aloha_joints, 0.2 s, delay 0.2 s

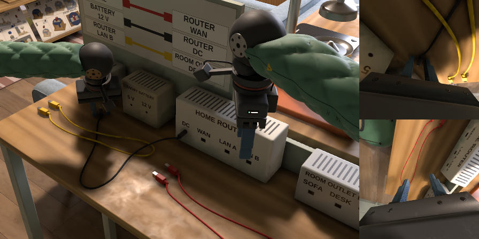R joints 106 41 -88 116 -74 96 -50, 654 -98 214, 0 0 -100, 82 57 0, 52. L joints 86 63 -88 115 68 -93 102, 741 398 15, 22 26 -94, -77 63 0, 26. Torso joints 512. Base. Camera 89 -380 721, 64 49 -60, 62 -79 1
[1.498, 1.103, -1.530, 2.002, 1.182, -1.630, 1.776, 0.24, 1.859, 0.718, -1.539, 2.017, -1.289, 1.670, -0.864, 0.47, 0.512, 0.000, 0.000, 0.000]

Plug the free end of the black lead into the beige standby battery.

[1.499, 1.104, -1.529, 2.001, 1.184, -1.630, 1.774, 0.00, 1.859, 0.718, -1.539, 2.017, -1.289, 1.670, -0.864, 0.47, 0.512, 0.000, 0.000, 0.000]
